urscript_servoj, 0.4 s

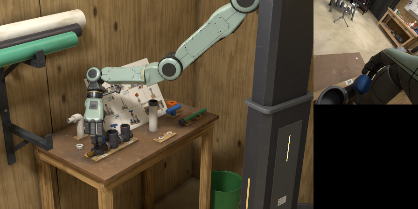R joints -39 38 46 36 -93 -104, 448 450 870, 0 1 -100, -79 61 0, 54, tips 19 19 149, 31 93 150, 8 92 150, -14 48 79. Torso joints 756. Base. Camera -1163 1301 1801, 75 -53 -40, -58 -81 0
servoj([-0.6836, 0.6617, 0.8016, 0.6313, -1.6157, -1.8188])
rq_move(135)
set_thumb([0.019, 0.019, 0.149])
set_index([0.031, 0.093, 0.150])
set_middle([0.008, 0.092, 0.150])
set_ring([-0.014, 0.048, 0.079])
set_torso([0.756])
set_base([0.000, 0.000, 0.0000])

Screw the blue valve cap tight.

servoj([-0.6848, 0.6659, 0.7912, 0.6293, -1.6098, -1.8172])
rq_move(150)
set_thumb([0.019, 0.024, 0.149])
set_index([0.031, 0.088, 0.150])
set_middle([0.008, 0.087, 0.150])
set_base([0.000, 0.000, 0.0001])
